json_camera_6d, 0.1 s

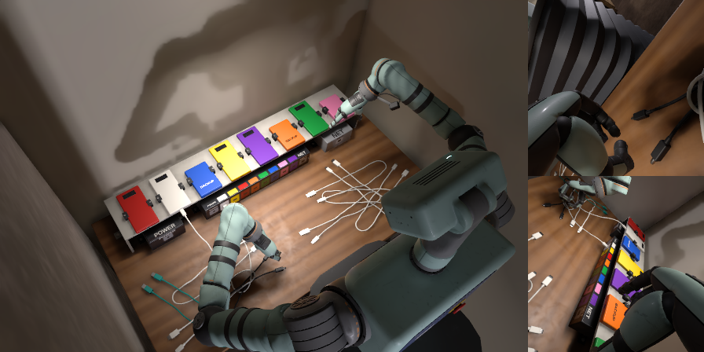R 251 -166 1337, -5 47 88, -94 27 -20, 61, tips 13 -11 103, 13 89 104, 5 37 62. L 19 229 1300, 17 31 94, -79 -53 32, 1, tips 15 -29 90, 15 -49 91, 6 -36 63. Base. Camera 2074, 2 -54 -84
{"right": {"position": [0.251, -0.166, 1.337], "rotation": [0.334, 0.839, -0.430, -0.941, 0.270, -0.203], "gripper": 0.061, "thumb": [0.013, -0.011, 0.103], "index": [0.013, 0.089, 0.104], "middle": [0.005, 0.037, 0.062]}, "left": {"position": [0.019, 0.229, 1.300], "rotation": [-0.592, 0.790, -0.156, -0.788, -0.528, 0.316], "gripper": 0.001, "thumb": [0.015, -0.029, 0.090], "index": [0.015, -0.049, 0.091], "middle": [0.006, -0.036, 0.063]}, "base": [0.000, 0.000, 0.000]}

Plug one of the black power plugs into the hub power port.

{"right": {"position": [0.251, -0.166, 1.337], "rotation": [0.334, 0.839, -0.430, -0.941, 0.270, -0.204], "gripper": 0.060, "thumb": [0.013, -0.010, 0.103], "index": [0.014, 0.089, 0.104], "middle": [0.005, 0.037, 0.063]}, "left": {"position": [0.014, 0.237, 1.316], "rotation": [-0.586, 0.795, -0.160, -0.793, -0.522, 0.313], "gripper": 0.010, "thumb": [0.015, -0.024, 0.090], "index": [0.014, -0.056, 0.091], "middle": [0.005, -0.036, 0.063]}, "base": [0.000, 0.000, 0.000]}
